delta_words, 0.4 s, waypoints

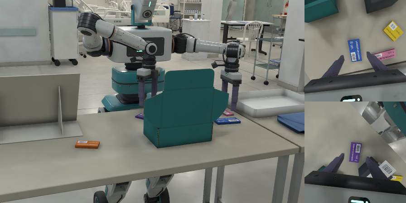R -5 519 1691, 0 100 0, 57 0 82, 89. L 383 521 1674, 1 100 -2, -25 2 97, 92. Base. Camera 607, 1 29 96, 100 -3 0

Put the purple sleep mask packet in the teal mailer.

R down 75 near 1 L right 2 down 74 near 3 tipaway 0 B500500500
